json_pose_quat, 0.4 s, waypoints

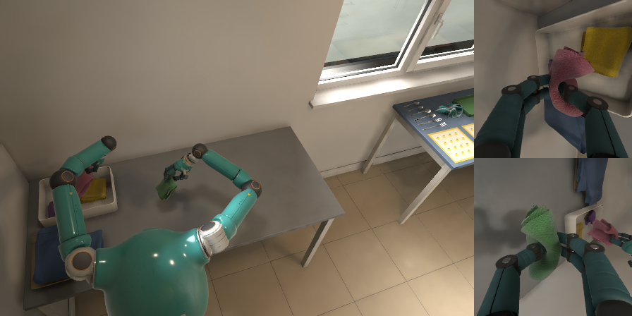R 464 -118 232, 3 66 -75, 3 75 66, 9, tips 0 -15 145, 12 11 147, -12 11 146. L 595 284 241, 4 68 -73, -4 -73 -68, 7, tips 0 14 145, 12 -10 147, -12 -10 147. Base. Camera -554 -89 1567, 61 -22 -76, -27 -96 7
{"right": {"position": [0.464, -0.118, 0.232], "rotation": [0.007, 0.019, 0.935, 0.353], "gripper": 0.009, "thumb": [0.000, -0.015, 0.145], "index": [0.012, 0.011, 0.147], "middle": [-0.012, 0.011, 0.146]}, "left": {"position": [0.595, 0.284, 0.241], "rotation": [0.364, -0.931, 0.027, -0.013], "gripper": 0.007, "thumb": [0.000, 0.014, 0.145], "index": [0.012, -0.010, 0.147], "middle": [-0.012, -0.010, 0.147]}, "base": [0.000, 0.000, 0.000]}

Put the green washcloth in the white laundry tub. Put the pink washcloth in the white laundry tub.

{"right": {"position": [0.464, -0.119, 0.232], "rotation": [0.007, 0.019, 0.935, 0.354], "gripper": 0.000, "thumb": [0.000, -0.002, 0.140], "index": [0.012, -0.001, 0.142], "middle": [-0.012, 0.000, 0.142]}, "left": {"position": [0.595, 0.283, 0.242], "rotation": [0.365, -0.931, 0.028, -0.013], "gripper": 0.000, "thumb": [0.000, -0.002, 0.139], "index": [0.012, 0.002, 0.141], "middle": [-0.012, 0.003, 0.141]}, "base": [0.002, 0.013, -0.001]}
